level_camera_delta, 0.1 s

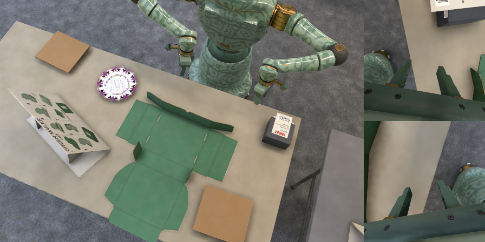R 17 1301 871, -13 98 -12, -11 11 99, 54. L 401 1300 705, 3 98 -18, -67 -11 -73, 54. Base. Camera 2140, 1 91 41, 100 -1 0

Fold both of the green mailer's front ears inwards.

R497500498500500500500 L497501498499500500500 B500500500
